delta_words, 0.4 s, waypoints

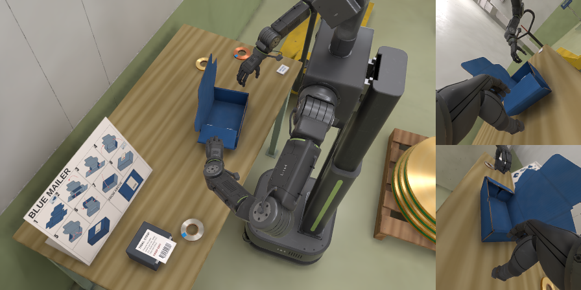R 148 1221 1146, 1 100 0, -81 1 -59, 64, tips 12 1 104, 18 78 105, 3 78 105, -10 78 102, -23 78 90. L 6 1216 777, -7 87 48, -7 48 -88, 60, tips 12 -3 105, 18 -75 105, 3 -76 105, -11 -76 102, -23 -77 91. Base. Camera 1328, 1 83 55, 100 -1 0

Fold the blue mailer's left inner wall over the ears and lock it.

R left 90 up 9 near 86 ccw 29 open 1t500500500i500500500m500500500r500500500l500502499 L left 4 down 16 away 41 tipaway 10 cw 10 tipleft 5 open 1t500500500i500500500m500500500r500500500l500500500 B500500500
